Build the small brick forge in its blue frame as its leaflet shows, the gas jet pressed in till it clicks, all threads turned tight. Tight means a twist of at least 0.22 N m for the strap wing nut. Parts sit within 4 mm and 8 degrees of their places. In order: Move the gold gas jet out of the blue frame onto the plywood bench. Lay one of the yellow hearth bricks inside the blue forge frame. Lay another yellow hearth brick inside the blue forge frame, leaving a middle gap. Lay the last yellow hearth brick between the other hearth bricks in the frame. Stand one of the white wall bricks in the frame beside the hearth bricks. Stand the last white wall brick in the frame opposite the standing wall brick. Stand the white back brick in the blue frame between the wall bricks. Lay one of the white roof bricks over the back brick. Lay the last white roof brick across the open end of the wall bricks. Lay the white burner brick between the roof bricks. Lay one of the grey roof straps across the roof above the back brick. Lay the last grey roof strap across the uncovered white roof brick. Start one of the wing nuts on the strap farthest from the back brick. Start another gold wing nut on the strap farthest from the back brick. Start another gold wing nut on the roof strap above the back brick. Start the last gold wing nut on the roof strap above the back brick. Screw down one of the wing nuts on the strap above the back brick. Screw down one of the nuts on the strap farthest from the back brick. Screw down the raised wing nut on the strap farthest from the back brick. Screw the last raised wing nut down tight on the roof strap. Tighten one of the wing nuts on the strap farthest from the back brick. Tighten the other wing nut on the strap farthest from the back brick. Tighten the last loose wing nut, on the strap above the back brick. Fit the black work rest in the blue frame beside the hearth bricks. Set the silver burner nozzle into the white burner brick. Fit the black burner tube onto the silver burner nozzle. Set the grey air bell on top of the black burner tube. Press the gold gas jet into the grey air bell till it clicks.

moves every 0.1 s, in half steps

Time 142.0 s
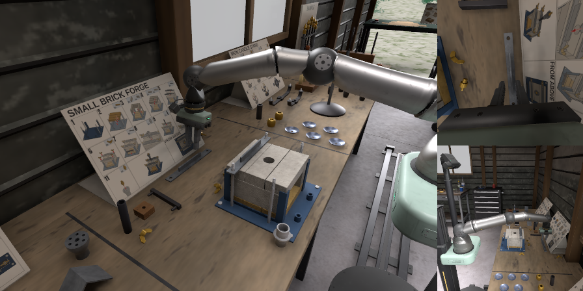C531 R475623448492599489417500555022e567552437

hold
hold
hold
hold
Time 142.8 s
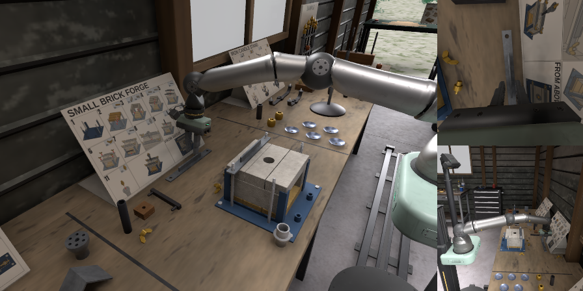C531 R475630448492599489417500555022e567555437

R498546501
R500534500
R500522500
R500514500
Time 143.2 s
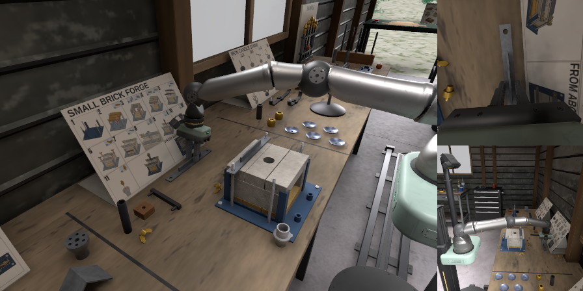C531 R475636448492599488417500556022e566560436

R500506500
hold
R501500502500500500491
hold
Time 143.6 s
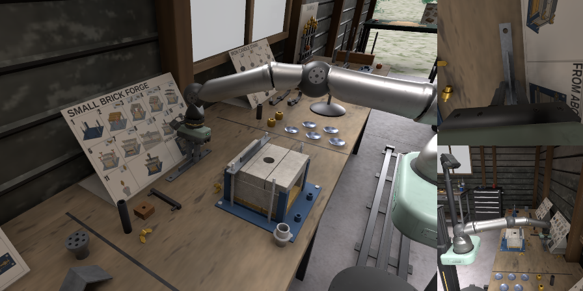C531 R475637448492599488417500556013e566560437

hold
hold
R499500498500500500487
hold
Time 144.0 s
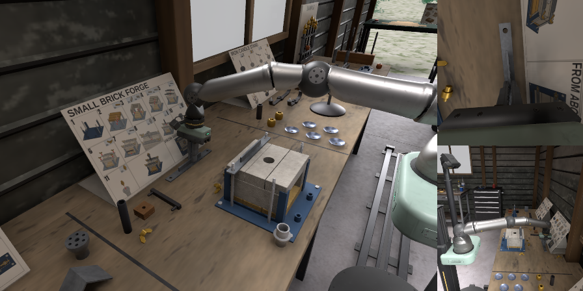C531 R475637448492599488417500556005e566560437

R500500500
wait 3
R500484500
R500464500
R500432500
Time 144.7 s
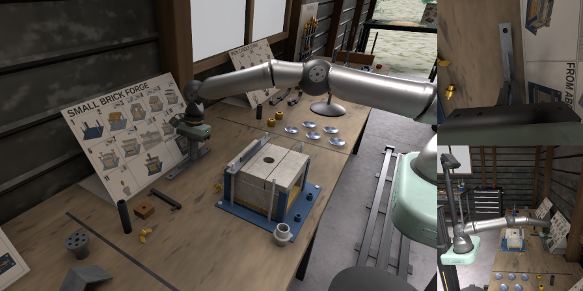C531 R475634448493599488417500556005e566558436

R502408499
R512396492
R525400483
R546418471
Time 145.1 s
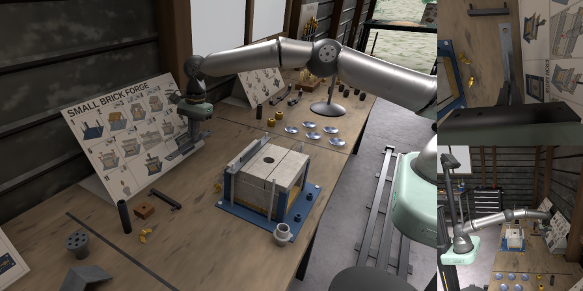C531 R477613447492599489417500556005e570543437

R565438456e565382517
R580454449
R585466445
R586474441
